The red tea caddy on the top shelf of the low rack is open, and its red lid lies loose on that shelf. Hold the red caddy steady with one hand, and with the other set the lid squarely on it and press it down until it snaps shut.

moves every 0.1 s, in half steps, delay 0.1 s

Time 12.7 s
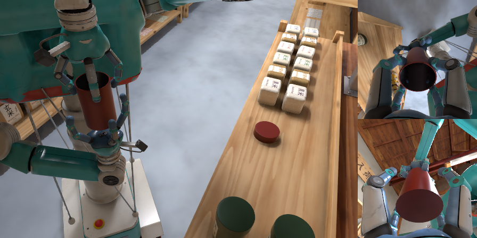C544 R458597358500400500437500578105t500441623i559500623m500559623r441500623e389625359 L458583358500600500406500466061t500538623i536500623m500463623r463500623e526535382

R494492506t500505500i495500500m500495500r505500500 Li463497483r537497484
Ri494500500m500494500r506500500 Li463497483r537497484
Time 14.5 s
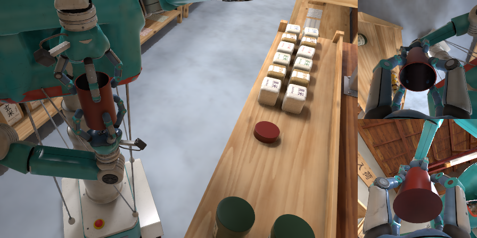C544 R457596359500400500437500577062t500460623i540500623m500535623r465500622e388626358 L458583358500600500406500466061t500538623i536500623m500463623r463500623e526535382

Rt500528490i461500484m500463482r537500482 Li463496483r537496484
Ri462500485m500464483r536500484 L498498501t500479494i469498488m500531489r531498489
Rt500527491r535500484 L498500501t500492498i487499497m500513497r513499497
L500500500t500501500i501500500m500499500r499500500
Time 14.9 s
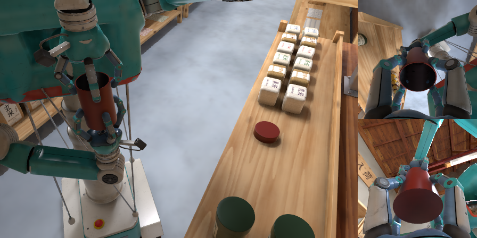C544 R457596359500400500437500578061t500461623i540500623m500535622r466500622e388626358 L458583358500600500406500466061t500538623i537500623m500463623r463500623e526535382

Rr534500484 Lt500502500i502500500m500498500r498500500
L498494501t500503500i503500500m500497500r497500500
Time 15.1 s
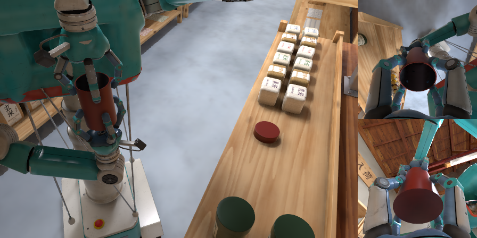C544 R457596359500400500437500578061t500461623i540500623m500535622r466500622e388626358 L458583358500600500406500466064t500539623i538500623m500462623r461500623e526535382

L499480503t500503500i503500500m500497500r497500500
L499466503t500511500i512500500m500488500r489500500
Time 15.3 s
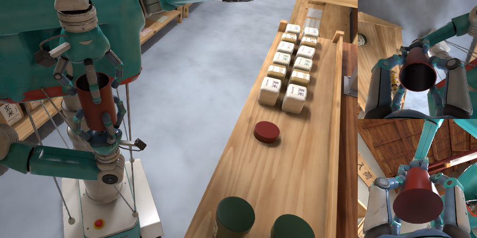C544 R457596359500400500437500578061t500461623i540500623m500535622r466500622e388626358 L458583358500600500406500466067t500541623i539500623m500460623r460500623e526535382

L504448502t500518500i519500500m500481500r482500500
L510434506t500514500m500484500
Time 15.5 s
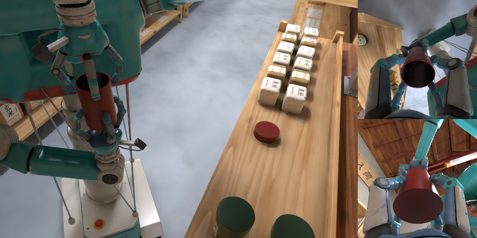C544 R457596359500400500437500577061t500461623i540500623m500535622r466500622e388626358 L458578358500600500406500466080t500547623i545500623m500454623r454500623e525532383

L525424511t500508500
L545424518
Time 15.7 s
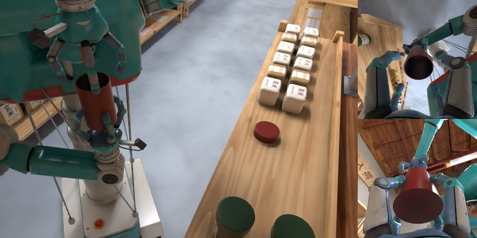C544 R457596359500400500437500577061t500461623i540500623m500535622r466500622e388626358 L459571358500600500406500466101t500557623i556500623m500443623r444500623e526528385

L568440525
L587464530
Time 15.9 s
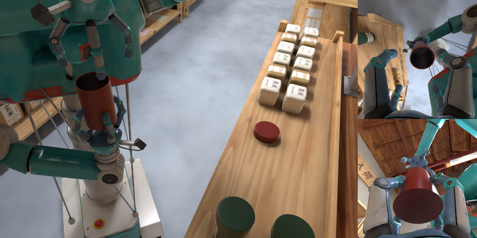C544 R457596359500400500437500577061t500461623i540500623m500535622r466500622e388626358 L465563360500600500406500466103t500558623i558500623m500442623r442500623e531527390

L595492532
L596510534e570520572
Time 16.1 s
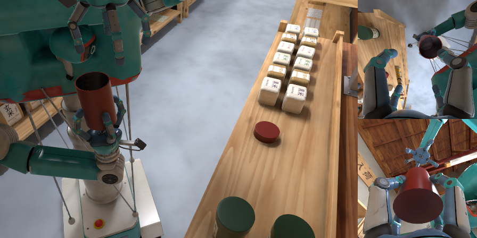C544 R457596359500400500437500577061t500461623i540500623m500535622r466500622e388626358 L475561364500600499406500466104t500558623i558500623m500442623r442500623e539528397

L594524533e566524577
L590536531
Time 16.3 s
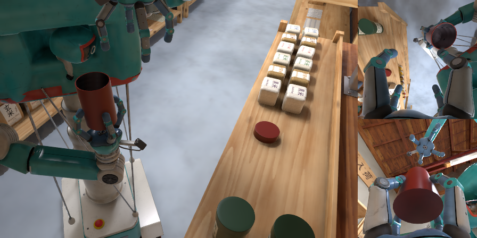C544 R457596359500400500437500578061t500461623i540500623m500535622r466500622e388626358 L486563367500600500406499466104t500558623i558500623m500442623r442500623e546531406

L586548528
L581556527
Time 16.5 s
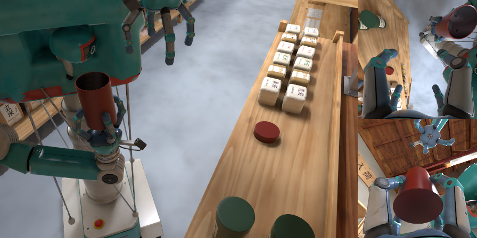C544 R457596359500400500437500577061t500461623i540500623m500535622r466500622e388626358 L495567370500600500406499466104t500558623i558500623m500442623r442500623e552535414

L578562526
L575564526
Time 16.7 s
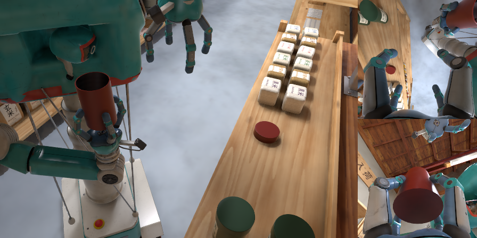C544 R457596359500400500437500578061t500461623i540500623m500535622r466500622e388626358 L502572372499600500406499466104t500558623i558500623m500442623r442500623e555537418

L575564526
L575564526
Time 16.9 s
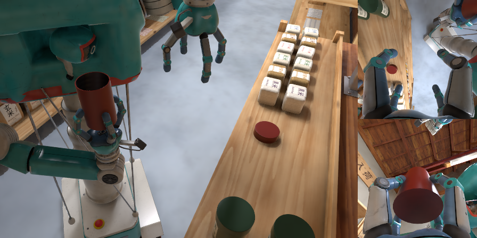C544 R457596359500400500437500578061t500461623i540500623m500535622r466500622e388626358 L512581375499600500406499466104t500558623i558500623m500442623r442500623e560542431

L573564527
L573564527
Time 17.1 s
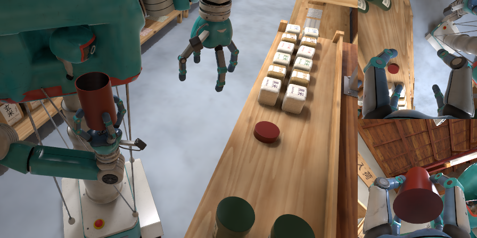C544 R457596359500400500437500578061t500461623i540500623m500535622r466500622e388626358 L520589378499600500406499466104t500558623i558500623m500442623r442500623e561544440

L575566526
L575566526
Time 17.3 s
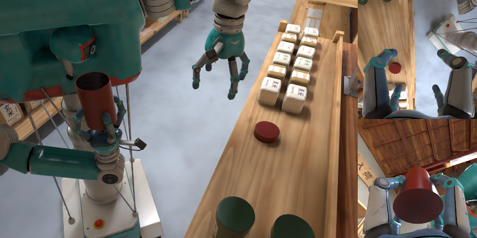C544 R457596359500400500437500578061t500461623i540500623m500535622r466500622e388626358 L528596381499600500406500466104t500558623i558500623m500442623r442500623e561545447

L575564526
L575564526
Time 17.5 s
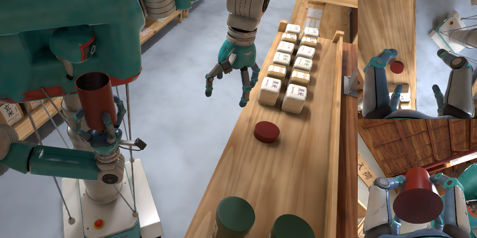C544 R457596359500400500437500578061t500461623i540500623m500535622r466500622e388626358 L536603384499600500406499466104t500558623i558500623m500442623r442500623e561545453

L575566526
L575566526
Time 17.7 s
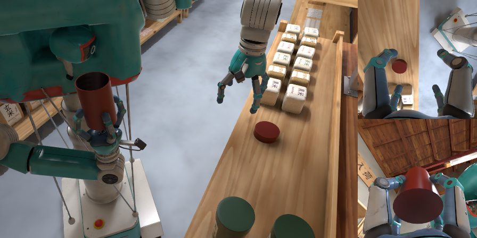C544 R457596359500400500437500578061t500461623i540500623m500535622r466500622e388626358 L545611386499600500406499466104t500558623i558500623m500442623r442500623e560545457

L575564526
L575564526
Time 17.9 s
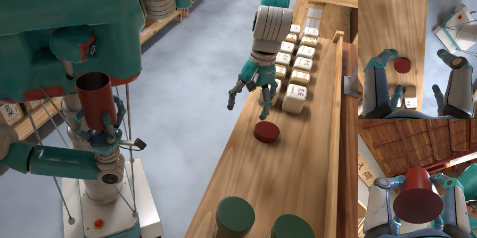C544 R457596359500400500437500578061t500461623i540500623m500535622r466500622e388626358 L553618389499600500406499466104t500558623i558500623m500442623r442500623e560546459

L572562525
L566558522
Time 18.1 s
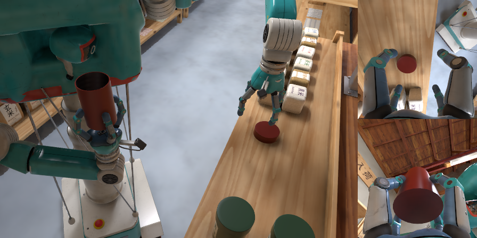C544 R457596359500400500437500578061t500461623i540500623m500535622r466500622e388626358 L561625391499600500406499466104t500558623i558500623m500442623r442500623e560547459

L549554516
L529550511
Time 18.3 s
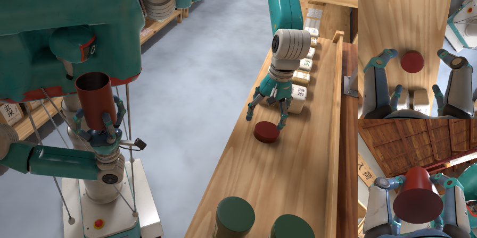C544 R457596359500400500437500578061t500461623i540500623m500535622r466500622e388626358 L568632394500600500406500466104t500558623i558500623m500442623r442500623e560549459

Rm501464483 L513540506
Rm501464483 L505526504
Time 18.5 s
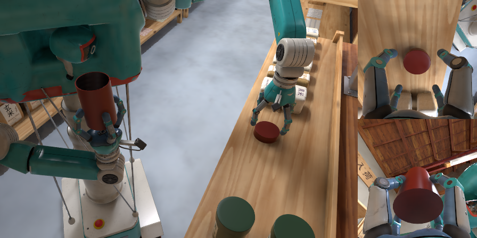C544 R457596359500400500437500578061t500461623i540500623m500535622r466500622e388626358 L570637394500600500406500466104t500558623i558500623m500442623r442500623e561551458

Rm501464483 L501514502e501500495
Rm501464483
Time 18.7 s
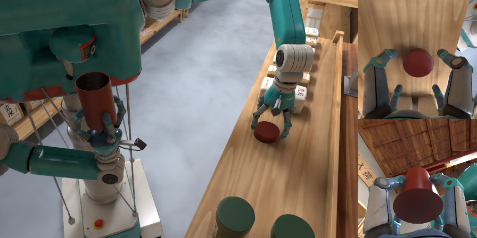C544 R457596359500400500437500578061t500461623i540500623m500535622r466500622e388626358 L571640395500600500406500466104t500558623i558500623m500442623r442500623e561551457

Rm501464483 L499496498
Rm501464483
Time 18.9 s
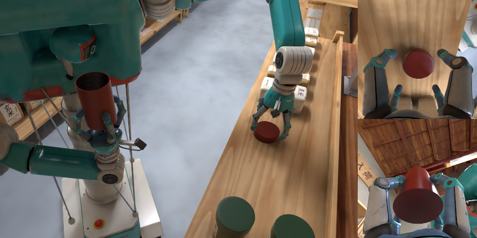C544 R457596359500400500437500578061t500461623i540500623m500535622r466500622e388625358 L571640395500600500406500466104t500558623i558500623m500442623r442500623e561551457

Rm501464483
Rm502464483
Rm502464483
Rm502464483
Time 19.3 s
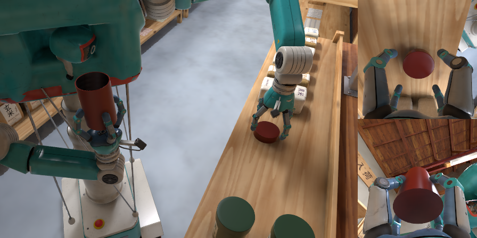C544 R457596359500400500437500578061t500461623i540500623m500535622r466500622e388625358 L571640395500600500406500466104t500558623i558500623m500442623r442500623e561551457

Rm502464483r534501484 L498498501t500494500i496500500m500504500r504500500
Rm502464483r534501484 L498508501t500492500i495500500m500505500r506500500
Rm502464483r534501484 L498518501t500494500i494500500m500505500r506500500
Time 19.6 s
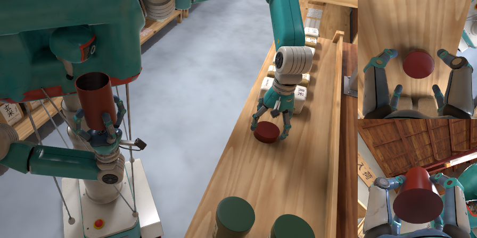C544 R457596359500400500437500578061t500461623i540500623m500535622r466500622e388625358 L571640394500600500406500466099t500555623i557500623m500443623r443500623e561551457

Rm502464483r534501484 L498524501t500498500i494500500m500506500r506500500
Rm502464483r534501484 L498526501i494500500m500505500r506500500
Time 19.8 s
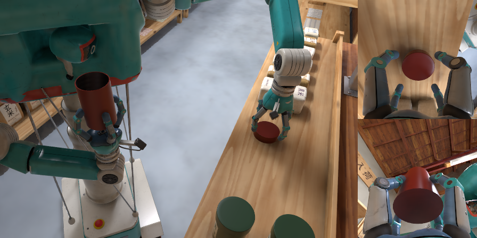C544 R457596359500400500437500577061t500461623i540500623m500535622r466500622e388625358 L570643395500600500406500466092t500552623i553500623m500446623r447500623e562552456

Rm502464483r534501484 L498524501i494500500m500505500r506500500
Rm502464483r534501484 L498518501t500498500i495500500m500505500r506500500
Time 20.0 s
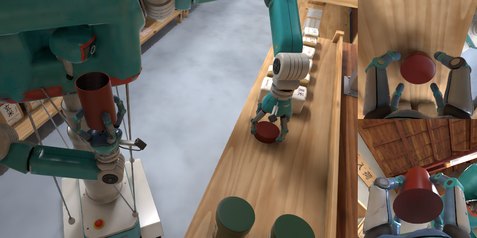C544 R457596359500400500437500577061t500461623i540500623m500535622r466500622e388625358 L570646395500600500406500466089t500552623i550500623m500449623r450500623e562554455

Rm502464483r534501484 Lt500497500i495500500m500505500r506500500
Rm502464483r534501484 L498500501t500496500i495500500m500505500r505500500
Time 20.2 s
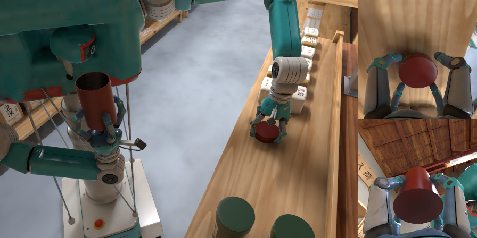C544 R457596359500400500437500577061t500461623i540500623m500535622r466500622e388625358 L570648395500600500406500466085t500551623i547500623m500452623r454500623e562555455

Rm502464483r534501484 Lt500496500i495500500m500505500r505500500
Rm502464483r534501484 Lt500496500i495500500m500505500r505500500
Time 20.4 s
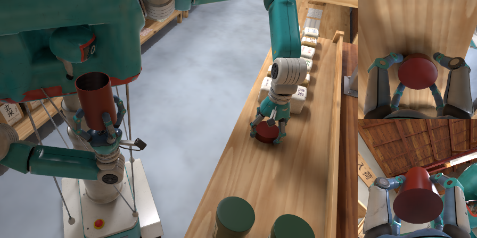C544 R457596359500400500437500578061t500461623i540500623m500535622r466500622e388625358 L570648395500600500406500466080t500548623i544500623m500455623r457500623e562555455

Ri462501484m502464483r534501484 Lt500495500i500500501m500505500r500500501
Ri462501484m502464483r534501484 Lt500495500i501500500m500505500
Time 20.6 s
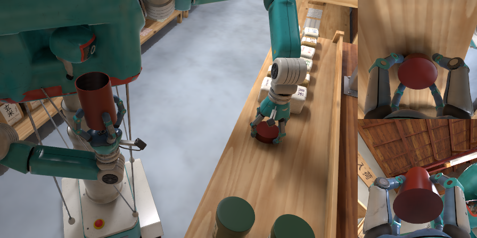C544 R457596359500400500437500578061t500461623i540500623m500535622r466500622e388625358 L570648395500600500406500466075t500546623i544500623m500457623r457500623e562554455

Ri462501484m502464483r534501484 Lt500495500m500500501
Ri462501484m502464483r534501484 Lt500491499i486500498m500513498r514500498
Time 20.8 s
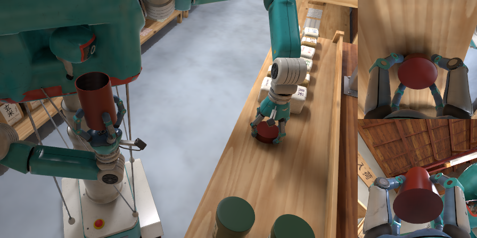C544 R457596359500400500437500578061t500461623i540500623m500535622r466500622e388625358 L570648395500600500406500466073t500544623i545500623m500458623r456500624e562554455

Ri462501484m502464483r534501484 Lt500481496i471500493m500529492r529500492
Ri462501484m502464483r534501484 Lt500472492i460500485m500541483r540500484
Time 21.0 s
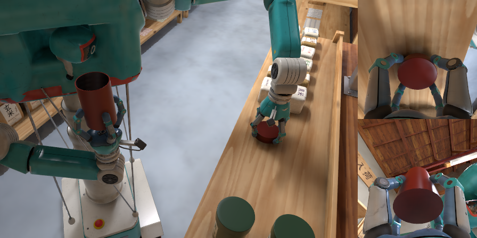C544 R457596359500400500437500578061t500461623i540500623m500535622r466500622e388625358 L570648395500600500406500466071t500543623i543500623m500458623r458500623e562554455

Ri462501484m502464483r534501484 L500496500
Ri462501484m502464483r534501484 L498482501r538500485
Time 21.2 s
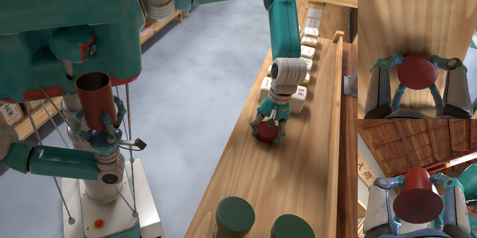C544 R457596359500400500437500578061t500461623i540500623m500535622r466500622e388625358 L570648395500600500406500466069t500542623i542500623m500460623r459500623e562554455

Ri462501484m502464483r534501484 L493466500
Ri462501484m502464483r534501484 L479450496
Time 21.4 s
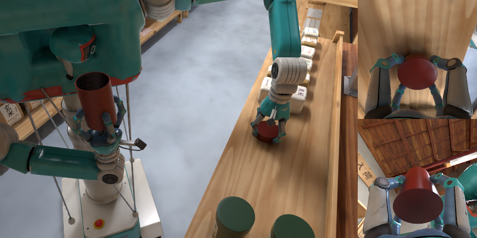C544 R457596359500400500437500578061t500461623i540500623m500535622r466500622e388625358 L570646395500600500406500466069t500542623i542500623m500460623r459500623e562553456

Ri462501484m502464483r534501484 L463442492
Ri462501484m502464483r534501484 L445434486
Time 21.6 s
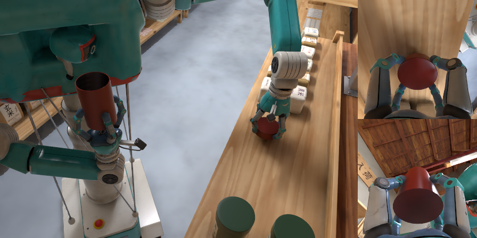C544 R457596359500400500437500578061t500461623i540500623m500535622r466500622e388625358 L567640394500600500406500466069t500542623i542500623m500460623r459500623e561551457

Ri462501484m502464483r534501484 L433426481
Ri462501484m502464483r534501484 L426424481
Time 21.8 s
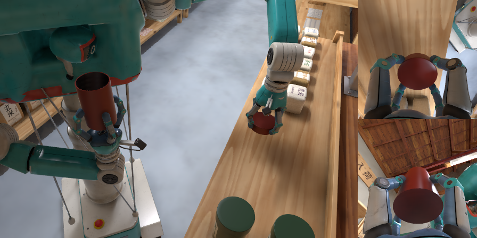C544 R457596359500400500437500578061t500461623i540500623m500535622r466500622e388625358 L563635392500600500406500466069t500542623i542500623m500460623r459500623e561549458

Ri462501484m503464483r534501484 L425422479
Ri462501484m503464483r534501484 L425422479
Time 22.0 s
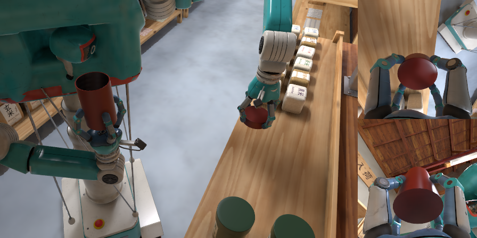C544 R457596359500400500437500578061t500461623i540500623m500535622r466500622e388625358 L555627390500600500406500466069t500542623i542500623m500460623r459500623e560547458

Ri462501484m503464483r534501484 L423422480
Ri462501484m503464483r534501484 L423422480
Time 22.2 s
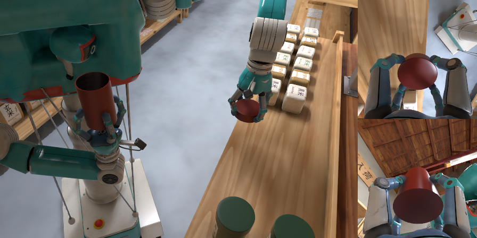C544 R457596359500400500437500578061t500461623i540500623m500535622r466500622e388625358 L545617387500600500406500466069t500542623i542500623m500460623r459500623e560546455

Ri462501484m503464483r534501484 L425422479
Ri462501484m503464483r534501484 L425422479e502490452
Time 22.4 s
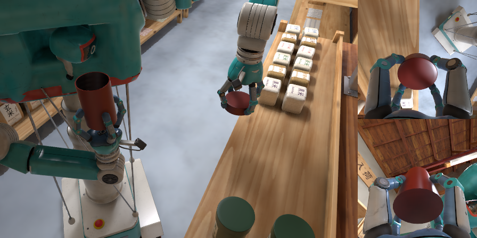C544 R457596359500400500437500578061t500461623i540500623m500535622r466500622e388625358 L539611385500600500406500466069t500542623i542500623m500460623r459500623e561546454

Ri462501484m503464483r534501484 L423424480
Ri462501484m503464483r534501484 L423422480
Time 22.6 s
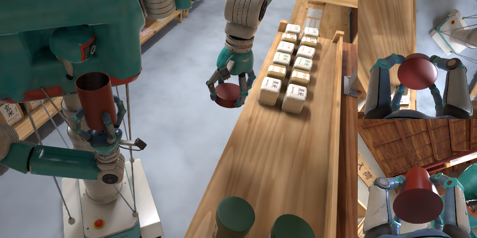C544 R457596359500400500437500577061t500461623i540500623m500535622r466500622e388626358 L531603383500600500406500466069t500542623i542500623m500460623r459500623e561545449

Ri462501484m503464483r534501484 L425422479i462499486r538499485
Ri462501484m503464483r534501484 L425422479i462499486r538499485
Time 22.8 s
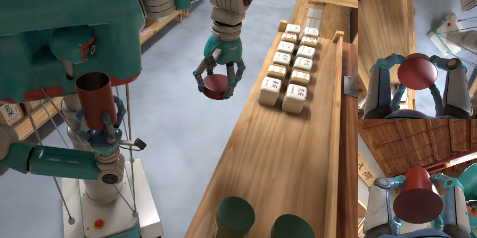C544 R457596359500400500437500578061t500461623i540500623m500535622r466500622e388626358 L522594381500600500406500466069t500542623i542500623m500460623r459500623e561544442

Ri462501484m503464483r534501484 L422424478i462499486r538499485
Ri462501484m503464483r534501484 L422424478i462499486r538499485
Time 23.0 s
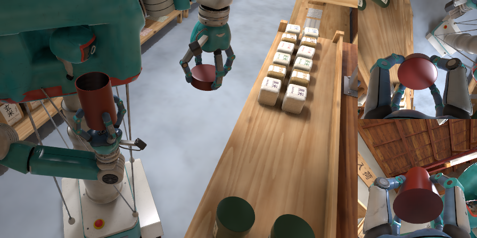C544 R457596359500400500437500578061t500461623i540500623m500535622r466500622e388626358 L512584378500600500406500466069t500542623i542500623m500460623r459500623e559541429

Ri462501484m503464483r534501484 L422424478i462498486r538498485
Ri462501484m503464483r534501484 L418430478i462498486r538498485
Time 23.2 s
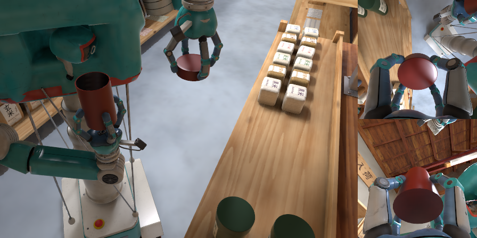C544 R457596359500400500437500578061t500461623i540500623m500535622r466500622e388626358 L504576375500600500406500466069t500542623i542500623m500460623r459500623e556538420

Ri462501484m503464483r534501484 L412440477i462498486r538498485e451458420
Ri462501484m503464483r534501484 L406454474i462498486r538498485
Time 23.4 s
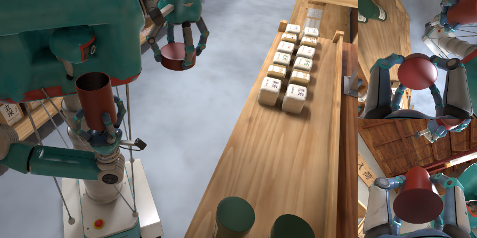C544 R457596359500400500437500577061t500461623i540500623m500535622r466500622e388626358 L495569373500600500406500466069t500542623i542500623m500460623r459500623e550534411

Ri462501484m503464483r534501484 L400466472i462498486r538498485
Ri462501484m503464483r534501484 L403480473i462498486r538498486
